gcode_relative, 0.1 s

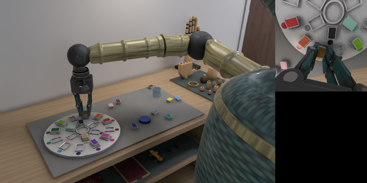R 720 200 55, 0 0 -100, 42 91 0, 20. Camera -166 452 578, 78 -44 -44, -49 -87 0

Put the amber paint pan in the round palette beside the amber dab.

G91 G1 X0.5 Y-0.1 Z-3.6 A0.0 B0.0 C0.0 S15.8
